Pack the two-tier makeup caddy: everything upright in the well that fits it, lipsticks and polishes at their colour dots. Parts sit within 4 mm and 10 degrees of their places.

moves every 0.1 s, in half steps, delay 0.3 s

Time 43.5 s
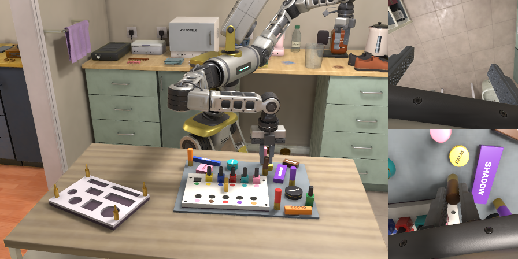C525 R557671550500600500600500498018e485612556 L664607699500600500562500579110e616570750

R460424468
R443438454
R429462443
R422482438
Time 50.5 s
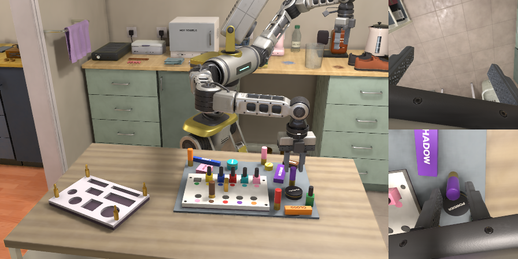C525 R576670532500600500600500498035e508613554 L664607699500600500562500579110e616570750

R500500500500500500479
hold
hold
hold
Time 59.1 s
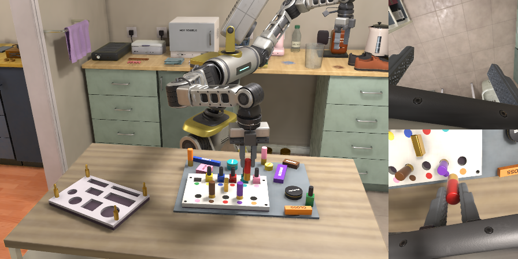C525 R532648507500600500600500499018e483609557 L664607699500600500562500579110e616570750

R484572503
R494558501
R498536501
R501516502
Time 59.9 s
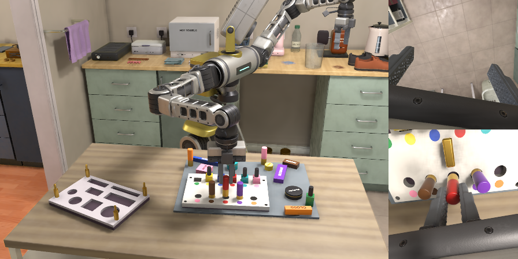C525 R519666510500600500600500499018e469616562 L664607699500600500562500579110e616570750

R500504500
R500506500
R500508500
R500508500
R500510500
R500510500
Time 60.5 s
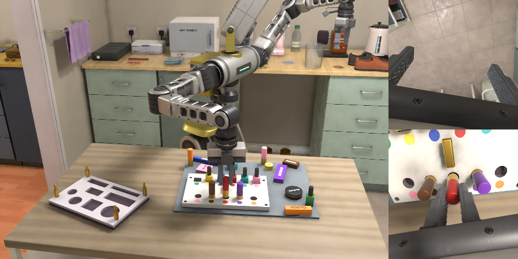C525 R519666510500600500600500499018e469617562 L664607699500600500562500579110e616570750

R500510500
R500508500
R500508500
R500508500
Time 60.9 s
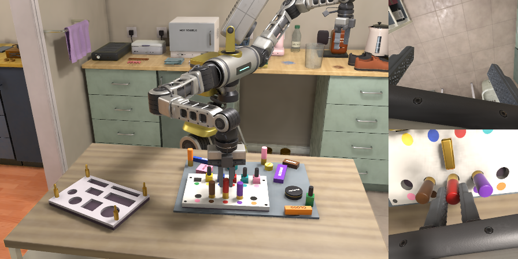C525 R519669510500600500600500499018e469617562 L664607699500600500562500579110e616570750

R500506500
hold
hold
R500500500500500500510
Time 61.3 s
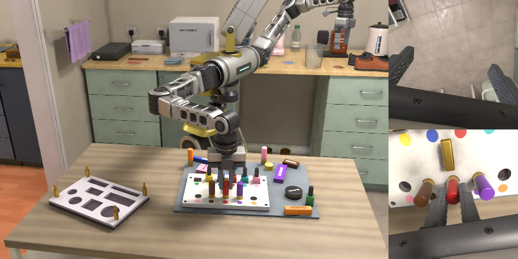C525 R519670510500600500600500499018e469617562 L664607699500600500562500579110e616570750

R500500500500500500508
hold
hold
R500492500
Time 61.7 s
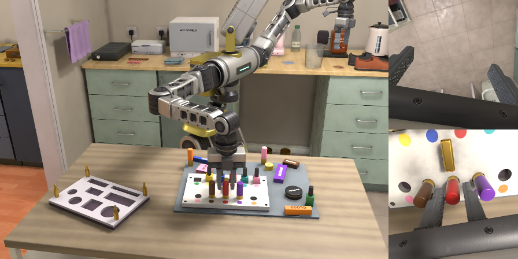C525 R519671510500600500600500499028e469617562 L664607699500600500562500579110e616570750

R500478500
R502466499
R508460498
R527466496498500501503
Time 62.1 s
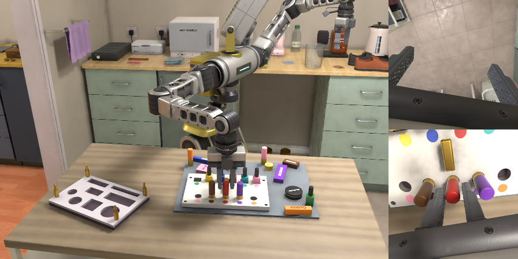C525 R519669510500600500600500499026e469617562 L664607699500600500562500579110e616570750

R553478495496500500500
R578488492494500501500e554478479
R595494490494500501500
R604496490491500500500
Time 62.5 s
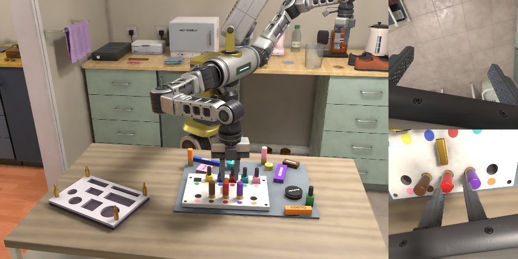C525 R523662510500600499600500499029e471616561 L664607699500600500562500579110e616570750

R604498490491500500500
R603498488491500500500
R603498488490500498500
R601498489491500500500
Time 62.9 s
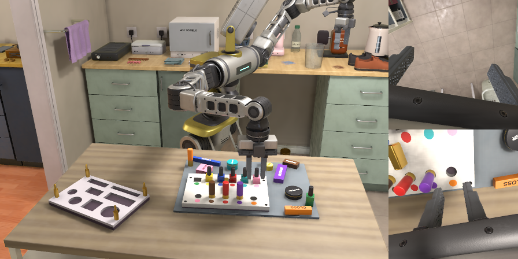C525 R545661508499600493600501499029e485611556 L664607699500600500562500579110e616570750

R601496489491500500500
R595500490491500500500
R582504492493500499500
R559512494495500498500
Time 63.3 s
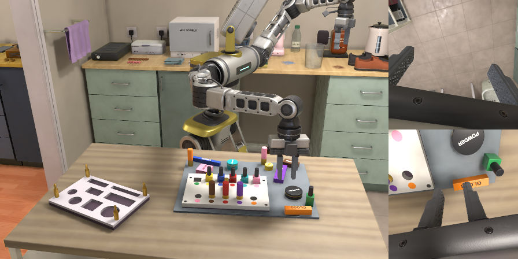C525 R567660505499599487600500498029e506610554 L664607699500600500562500579110e616570750

R531518496
R510518497
hold
hold
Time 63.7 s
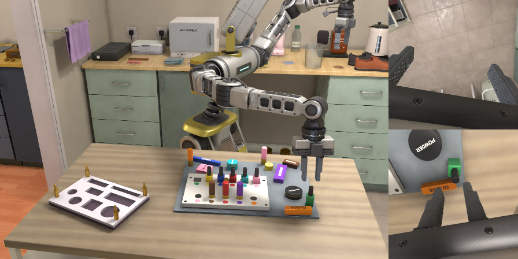C525 R583662504500598483600500498029e525610557 L664607699500600500562500579110e616570750

hold
R500516500498500501500
R500534500
R500538500
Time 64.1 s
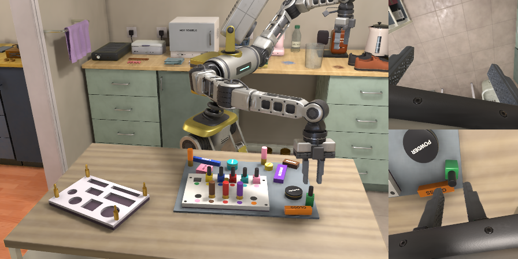C525 R584663504500598482600500498029e526611557 L664607699500600500562500579110e616570750

R500532500
R498524501
R498514501
hold
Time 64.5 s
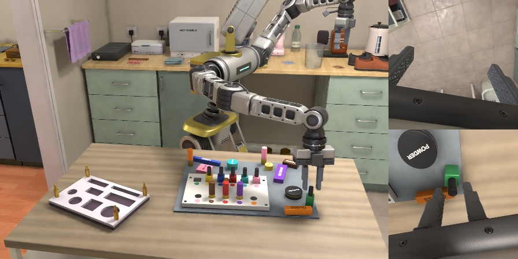C525 R584670504500598482600500498029e526614557 L664607699500600500562500579110e616570750

R500502500
R500500500501498502480
hold
R502500499500500500500
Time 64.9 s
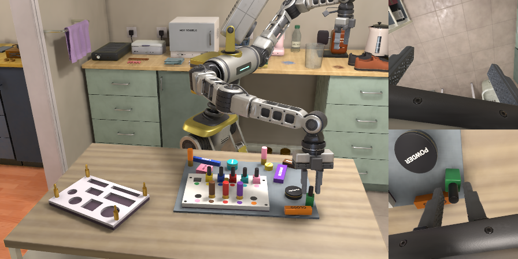C525 R583672504500598482600500498029e525615557 L664607699500600500562500579110e616570750

hold
R500498500
R500484500500500500496
R498464501499500498500
R487438506
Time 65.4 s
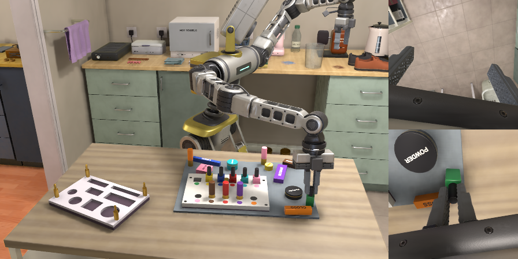C525 R584672504499598482600501499013e526615557 L664607699500600500562500579110e616570750

R472424511500498500500
R448436521500496500500e430460489
R423458530503496501500e402472489
R408478535503496501500e386492494
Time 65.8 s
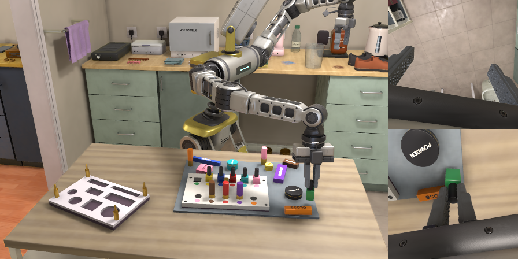C525 R582665504500598481600500499013e524612556 L664607699500600500562500579110e616570750

R403488538500494500500
R399490539501494502500
R398488538503496501500
R398490538503496501500
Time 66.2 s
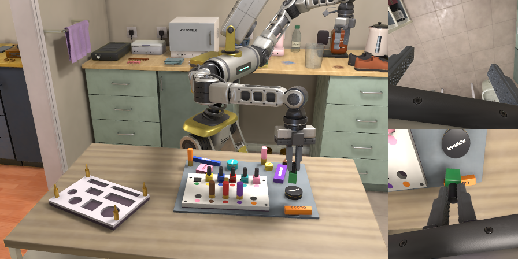C525 R567654510501598481600500502013e504606554 L664607699500600500562500579110e616570750

R399492539501496502500
R401490538500496500500
R401490538502494499500
R398490538503494501500
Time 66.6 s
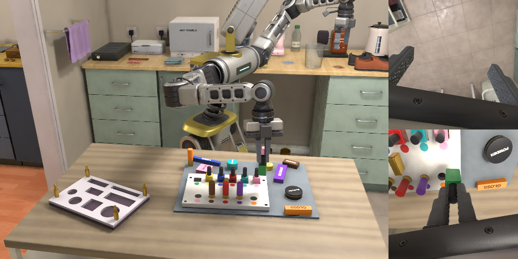C525 R545652518501598482600500506013e480610558 L664607699500600500562500579110e616570750

R398490538501496502500
R402490536501496502500
R406496536501494502500
R420520532
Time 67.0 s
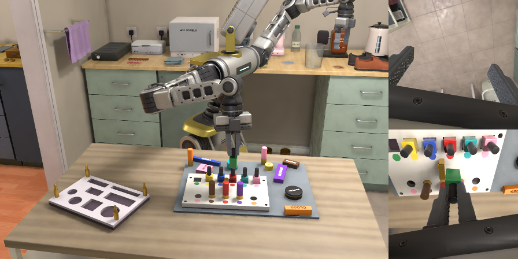C525 R523650527503598482599499510013e460618567 L664607699500600500562500579110e616570750

R436546524501496502500e453522560
R460566514e460508555
R479574508500496500500
R492560502
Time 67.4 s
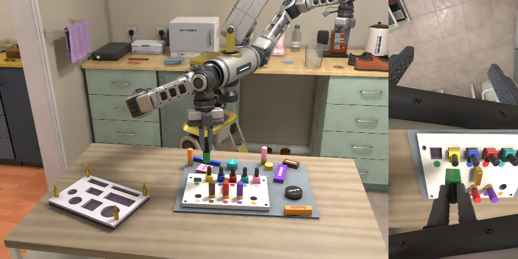C525 R503650534503598482599500513013e447627580 L664607699500600500562500579110e616570750

R498538501
R500518500
hold
hold
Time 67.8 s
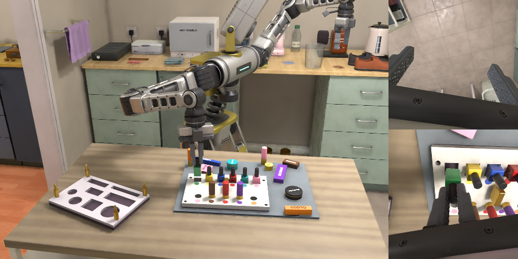C525 R498664536503598482599500516013e440628589 L664607699500600500562500579110e616570750

hold
R500500500500498500500
R500502500500496500500
R498506501
R498508501500498500500
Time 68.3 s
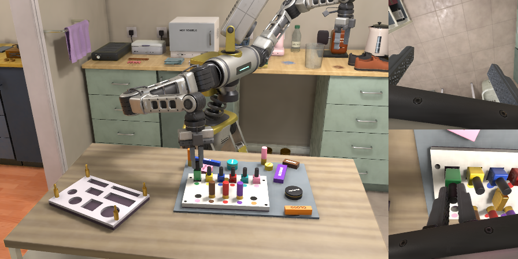C525 R498667537503598482599500516013e440628589 L664607699500600500562500579110e616570750

R500510500
R500510500
R500508500
R500508500
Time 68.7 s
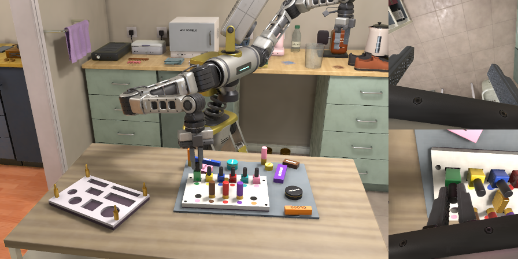C525 R497668537503598482598500518013e440628590 L664607699500600500562500579110e616570750

R500510500
R500510500
R500506500
hold
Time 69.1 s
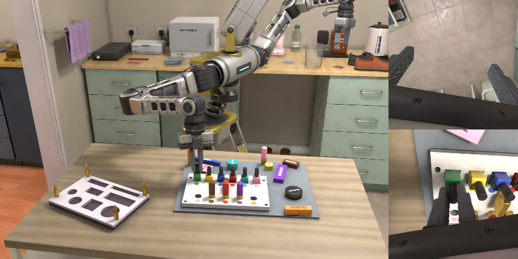C525 R497670537503598482598500519013e440628590 L664607699500600500562500579110e616570750

hold
R500500500500500500510
R500500500500500500508
hold
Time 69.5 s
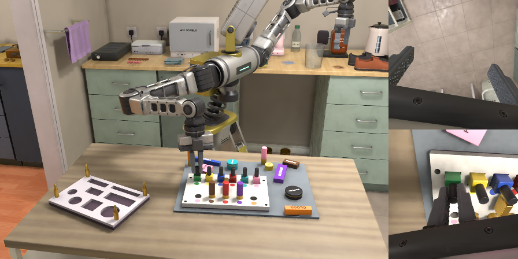C525 R497671537503598482598500519013e439628590 L664607699500600500562500579110e616570750

hold
R500498500
R500484500
R500470500e505504493
R505462502e506504490
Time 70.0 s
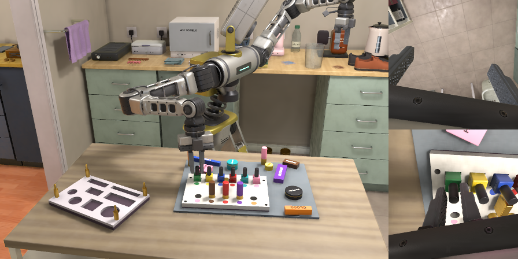C525 R497671537503598482598500518021e439628590 L664607699500600500562500579110e616570750

R515462508502504499514e510498484
R542472522504508500500e518490469
R567484534505512502500e530484452
R585492544505516502500
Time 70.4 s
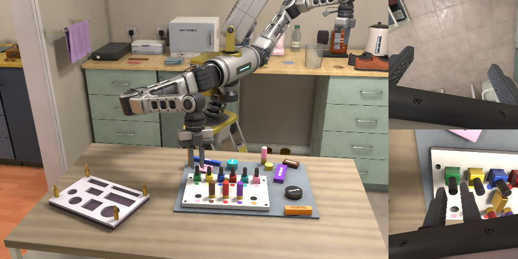C525 R498666537503598482598500518021e440628589 L664607699500600500562500579110e616570750

R594496548507520501500
R595496550509522500500
R595498550511524499500
R597498551510522497500
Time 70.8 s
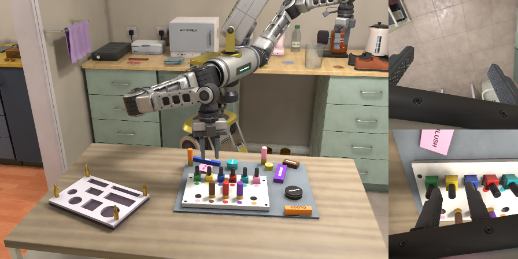C525 R511661544501599485600500510035e446625580 L664607699500600500562500579110e616570750

R597496551510522497500e585468446
R597496549508522498500e590462452
R594496548508522498500e594468460
R585500544507520497500e586480470
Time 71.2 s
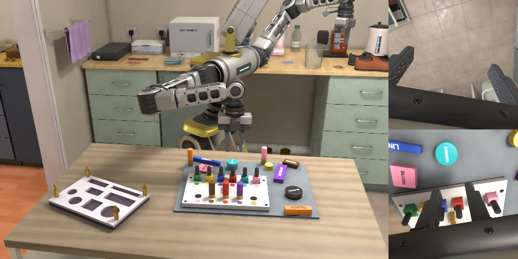C525 R532661555499600492600500493035e462618566 L664607699500600500562500579110e616570750

R571508537507514497500e570488480
R543516524504508498500e541492489
R518520509502504499500
R505514502
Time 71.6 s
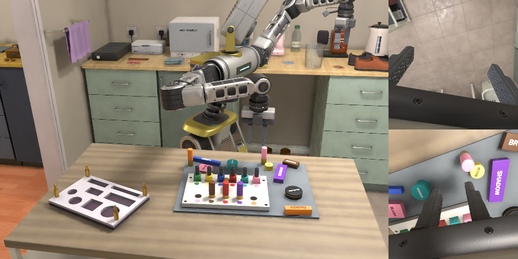C525 R553660566499600498597501477035e482612557 L664607699500600500562500579110e616570750

hold
hold
hold
R499510498
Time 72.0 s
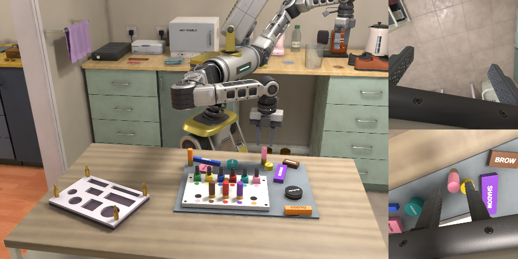C525 R559664569499600500596501473035e488611555 L664607699500600500562500579110e616570750

R499522498499502498500
R499530498
R500530500
R500524500
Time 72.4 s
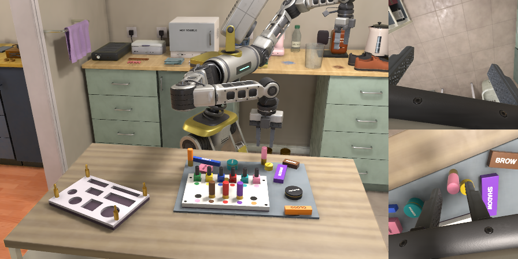C525 R559665569500600500596500473035e488611555 L664607699500600500562500579110e616570750

R500514500
R500506500
hold
hold
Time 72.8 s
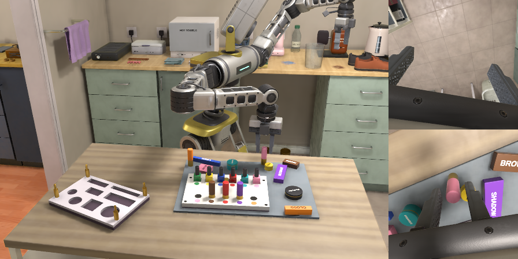C525 R559671569500600500596500472035e488613555 L664607699500600500562500579110e616570750

R500500500500500500480
hold
hold
hold
R500490500
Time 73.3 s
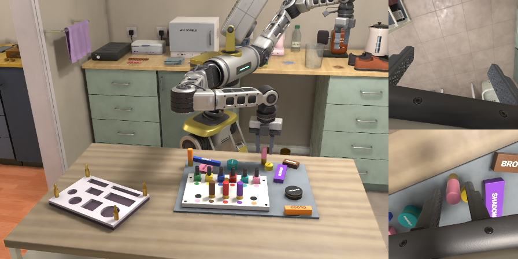C525 R559672569500600500596500472029e488613555 L664607699500600500562500579110e616570750

R500474500500500500496
R495450494
R484424485
R468424471
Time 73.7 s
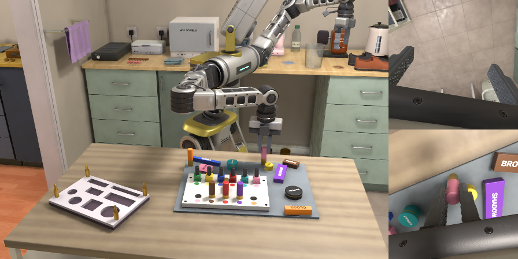C525 R559671569500600500596500472018e488613555 L664607699500600500562500579110e616570750

R448444452
R430466438501500502500
R423480431
R421488427
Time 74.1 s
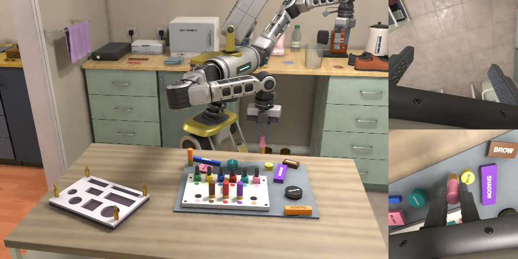C525 R555657565501600500596499472018e484611556 L664607699500600500562500579110e616570750

R420488425
R418488426
R418488426
R418488426
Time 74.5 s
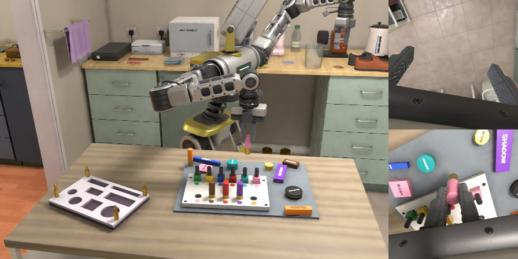C525 R539651550500600500596500472018e470614561 L664607699500600500562500579110e616570750

R420488425
R421488427
R423488428
R431504435498498501500
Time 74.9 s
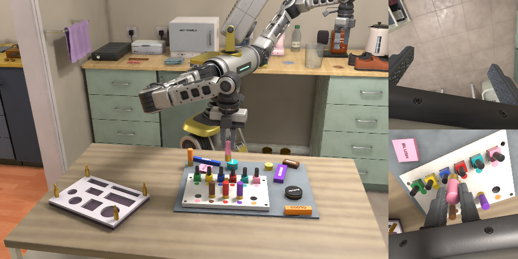C525 R521648534500600501596500472018e461617566 L664607699500600500562500579110e616570750

R444532447
R460560462
R478578477e489514510
R490572489e490514507 Le499506498
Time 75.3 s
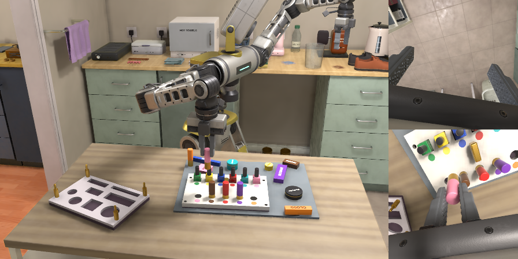C525 R504647518500600501596500473018e459618568 L664607699500600500562500579110e616570750

R496552497
R502528499
hold
hold
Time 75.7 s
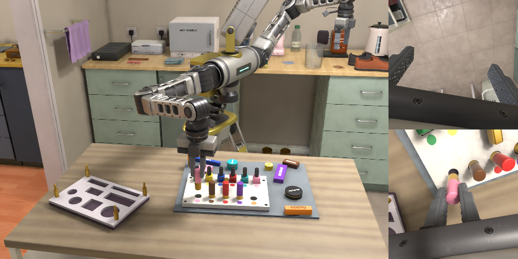C525 R498662513500600500596501473018e456620570 L664607699500600500562500579110e616571750

hold
hold
R500500500
R500504500
R500508500
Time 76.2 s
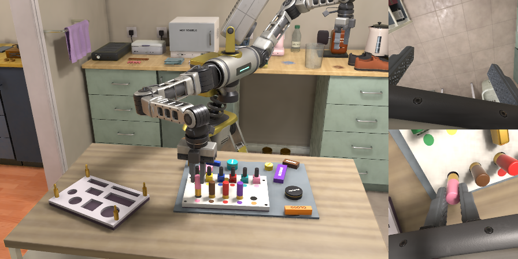C525 R498666513500600500596500473018e456620570 L664607699500600500562500579110e616571750

R500508500
R498508501
R498508501
R500510500
R500510500
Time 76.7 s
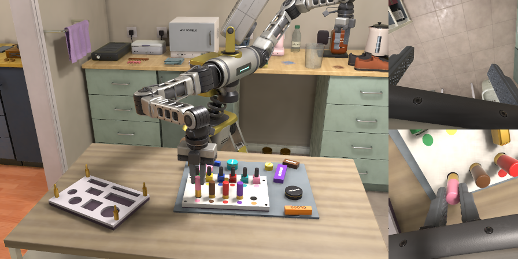C525 R498667512500600500596500473018e456620570 L664607699500600500562500579110e616571750

R500508500
R500508500
R500508500
R500506500
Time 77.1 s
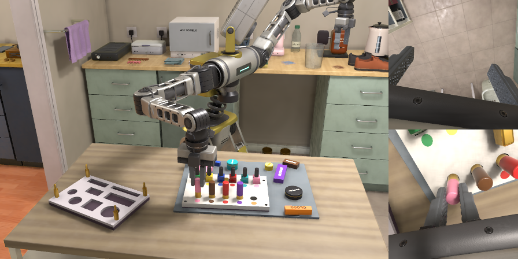C525 R498669512500600500596500473018e455620571 L664607699500600500562500579110e616571750

hold
hold
R500500500500500500510
R500500500500500500508
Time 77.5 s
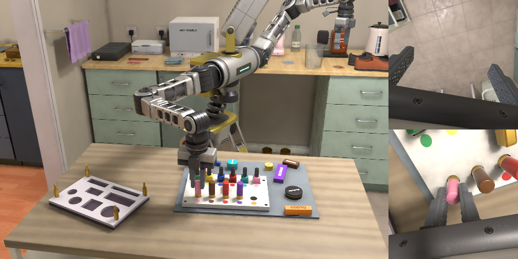C525 R498671513500600500596500473018e455620571 L664607699500600500562500579110e616571750

R500498500
R500486500
R501472502
R500462509502502499500
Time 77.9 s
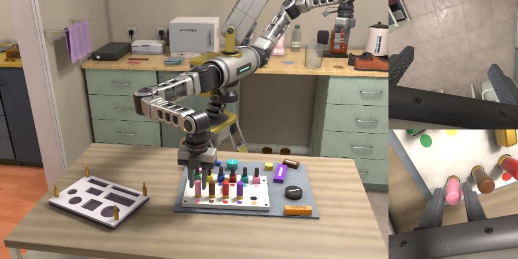C525 R498671513500600500596500473027e455620571 L664607699500600500562500579110e616571750

R498460523504504498508
R495470554508506498500
R490482580512508497500
R488490596515510495500
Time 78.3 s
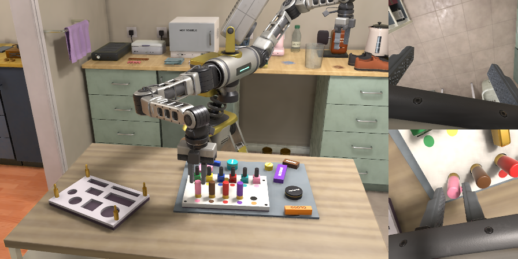C525 R498665513500600500596500472026e455620571 L664607699500600500562500579110e616571750

R490496604519514493500
R491498606521514492500e457504554
R490496604521514492500e454486562
R490496604518516491500e456468570 Le500498500
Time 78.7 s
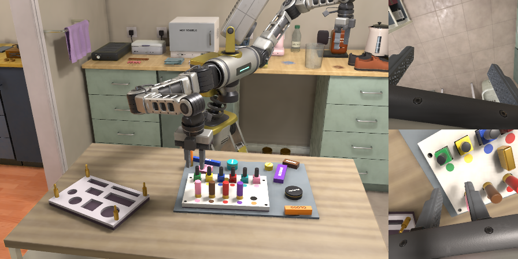C525 R496660529503600508594500467034e448622578 L664607699500600500562500579110e616571750

R490498604518514491500e459460577
R492502595518512491500e469462570
R495508578514512493500
R497514550511508495500
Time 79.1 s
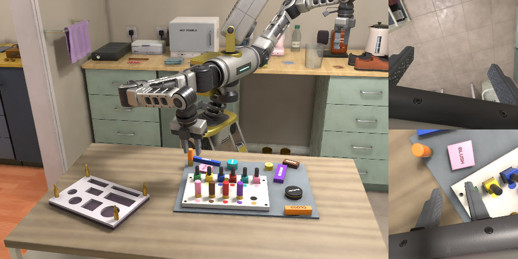C525 R493660552510597521590500456034e438619591 L664607699500600500562500579110e616570750

R499518525506504495500
R500512509
hold
hold
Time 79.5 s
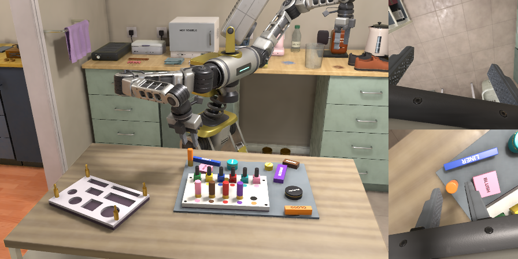C525 R492661569517594529586500449034e433615604 L664607699500600500562500579110e616571750

R499500498
hold
hold
R499516498501500502500
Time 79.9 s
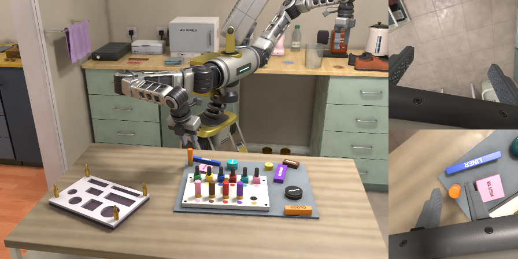C525 R492663570518594530586500449034e432615606 L664607699500600500562500579110e616571750

R499530498
R500534500
R500530500
R500522500
